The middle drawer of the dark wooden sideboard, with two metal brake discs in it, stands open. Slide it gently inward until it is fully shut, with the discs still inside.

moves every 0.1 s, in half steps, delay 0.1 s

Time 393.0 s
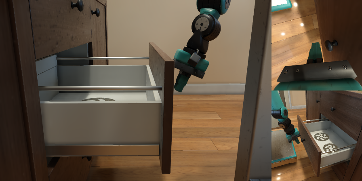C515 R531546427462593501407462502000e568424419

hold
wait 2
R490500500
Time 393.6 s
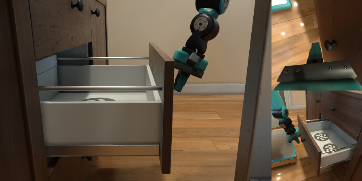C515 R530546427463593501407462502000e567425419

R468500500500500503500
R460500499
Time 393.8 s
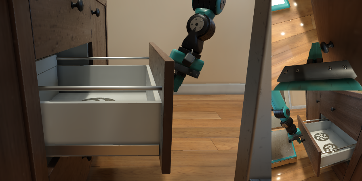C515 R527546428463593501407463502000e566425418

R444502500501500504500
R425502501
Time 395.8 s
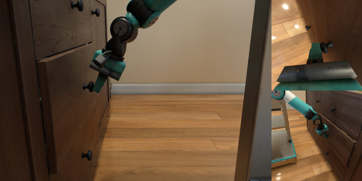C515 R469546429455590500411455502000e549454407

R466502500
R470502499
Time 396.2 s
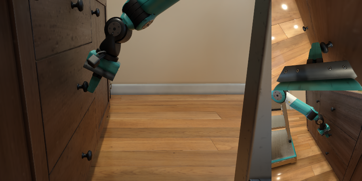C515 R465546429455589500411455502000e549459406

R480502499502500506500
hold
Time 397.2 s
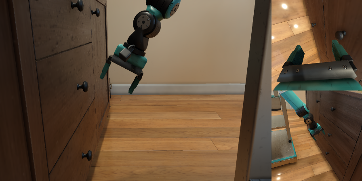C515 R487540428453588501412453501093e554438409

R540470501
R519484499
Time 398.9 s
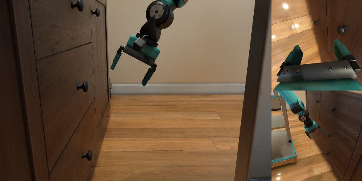C515 R494535428453588501412453501094e559428410

done
